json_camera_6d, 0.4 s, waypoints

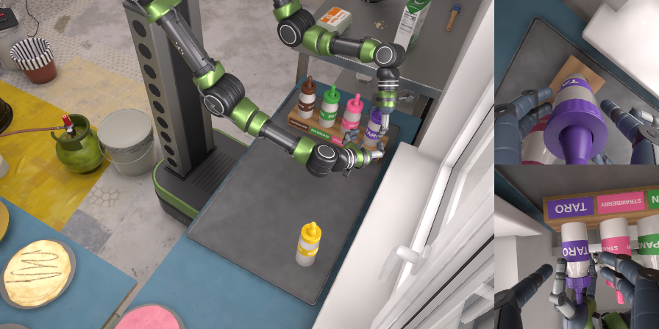R 383 -79 1327, 50 -43 75, -85 -41 32, 64, tips 0 -41 145, 12 40 147, -12 40 147. L 429 -131 1367, 2 62 78, 0 78 -62, 64, tips 0 41 145, 12 -40 146, -12 -40 147. Base. Camera 1137, -1 -61 -79
{"right": {"position": [0.383, -0.079, 1.327], "rotation": [-0.170, 0.801, 0.574, -0.851, -0.413, 0.324], "gripper": 0.064, "thumb": [0.000, -0.041, 0.145], "index": [0.012, 0.040, 0.147], "middle": [-0.012, 0.040, 0.147]}, "left": {"position": [0.429, -0.131, 1.367], "rotation": [1.000, -0.015, -0.012, 0.004, 0.783, -0.623], "gripper": 0.064, "thumb": [0.000, 0.041, 0.145], "index": [0.012, -0.040, 0.146], "middle": [-0.012, -0.040, 0.147]}, "base": [0.000, 0.000, 0.000]}

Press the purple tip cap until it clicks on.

{"right": {"position": [0.386, -0.077, 1.327], "rotation": [-0.172, 0.801, 0.574, -0.851, -0.414, 0.322], "gripper": 0.064, "thumb": [0.000, -0.042, 0.145], "index": [0.012, 0.040, 0.147], "middle": [-0.012, 0.040, 0.147]}, "left": {"position": [0.428, -0.158, 1.334], "rotation": [1.000, -0.009, -0.004, 0.004, 0.792, -0.610], "gripper": 0.065, "thumb": [0.000, 0.042, 0.145], "index": [0.012, -0.040, 0.146], "middle": [-0.012, -0.041, 0.147]}, "base": [0.000, 0.000, 0.000]}
